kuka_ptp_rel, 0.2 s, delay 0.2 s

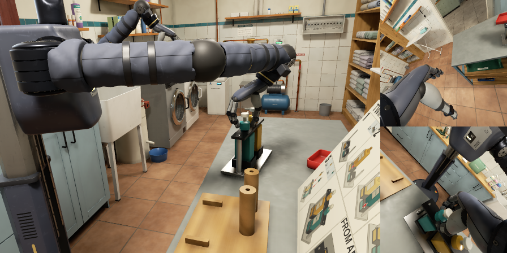R joints 90 10 -95 42 122 -110 -127, 565 -97 157, 0 0 -100, -96 29 0, 31, tips 15 24 124, 21 69 126, 4 70 126, -13 70 121, -28 73 110. L joints 1 84 37 115 86 -93 21, 418 447 346, 0 0 -100, -100 0 0, 96, tips 15 12 123, 21 -106 124, 4 -106 125, -13 -107 122, -28 -104 102. Torso joints 733. Base. Camera 250 -839 425, 18 93 -32, 98 -21 -5

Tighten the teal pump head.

R: PTP_REL {A1 -0.08, A2 0.53, A3 0.31, A4 0.60, A5 0.24, A6 0.52, A7 1.19}
R: GRIP(11.9)
R: SET_thumb({thumb_x 0.1, thumb_y 3.7, thumb_z -0.6})
R: SET_index({index_x 0.0, index_y -1.1, index_z -0.8})
R: SET_middle({middle_x 0.9, middle_y 2.5, middle_z -0.5})
R: SET_ring({ring_x 0.0, ring_y -2.5, ring_z 0.0})
R: SET_little({little_x 0.0, little_y -4.0, little_z 0.0})
L: PTP_REL {A1 0.00, A2 -0.05, A3 0.02, A4 -0.03, A5 -0.02, A6 -0.03, A7 -0.06}
